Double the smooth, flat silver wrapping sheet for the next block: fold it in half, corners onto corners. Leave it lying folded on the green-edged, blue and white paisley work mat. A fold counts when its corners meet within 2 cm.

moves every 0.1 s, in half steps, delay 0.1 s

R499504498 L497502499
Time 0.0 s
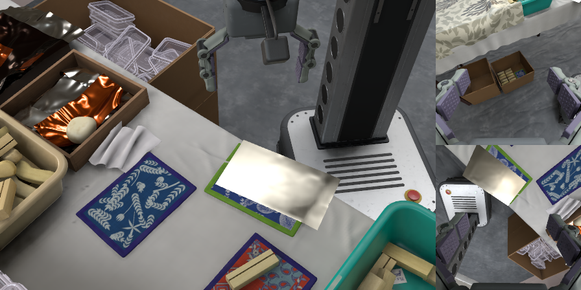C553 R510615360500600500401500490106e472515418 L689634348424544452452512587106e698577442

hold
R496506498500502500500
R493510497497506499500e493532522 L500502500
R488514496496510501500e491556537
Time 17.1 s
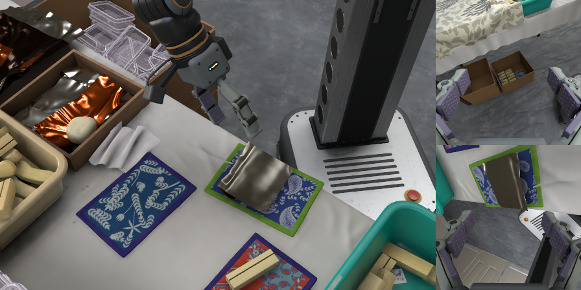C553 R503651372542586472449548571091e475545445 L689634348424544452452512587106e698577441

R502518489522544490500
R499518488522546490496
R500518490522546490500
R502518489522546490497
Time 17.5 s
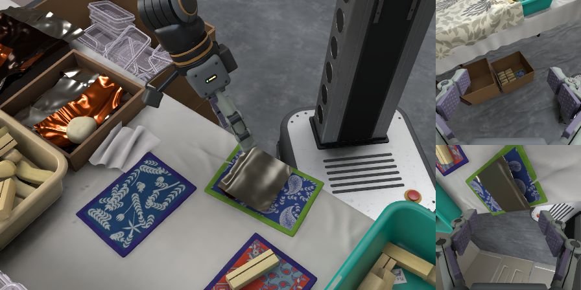C553 R504653370540587473472540587083e478551447 L689634348424544452452512587106e698577441

R502518489522544490500
R500518490520544491497
R500518490520544491500
R500518490522544490496
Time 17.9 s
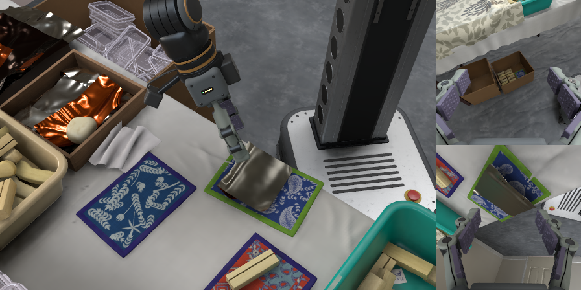C553 R504656369538588473497530595077e481556447 L689634348424544452452512587106e698577441

R502516489522544490500
R500516490522544490497
R500516490522544490500
R500518490522544490496
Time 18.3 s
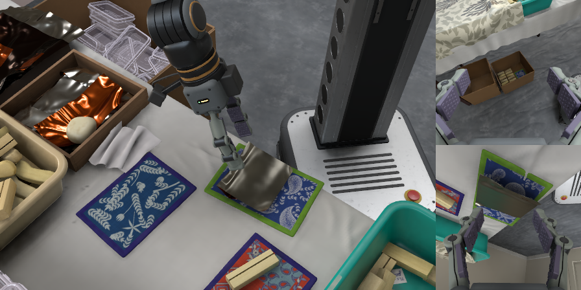C553 R505658367537590475523517596069e484561447 L689634348424544452452512587106e698577441

R502518492522544490500
R500520493520542491500
R500528493514530493500
R498536494
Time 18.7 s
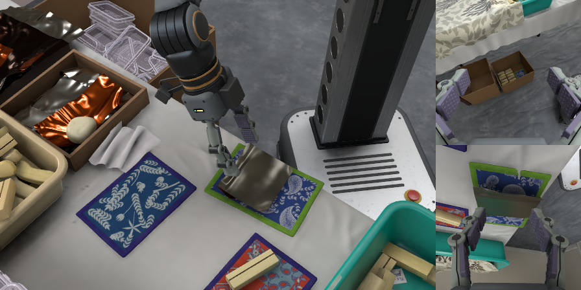C553 R505661366536591477546504589065e487565446 L689634348424544452452512587106e698577441

R498542497
R496544501500502500500
R494542502
R492536503
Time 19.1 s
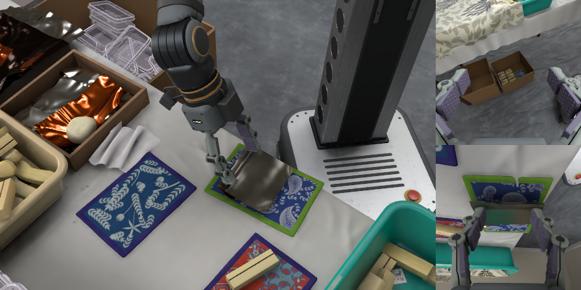C553 R505666365536591478552500585065e492571445 L689634348424544452452512587106e698577441

R496530501
R496522501
hold
R497504499
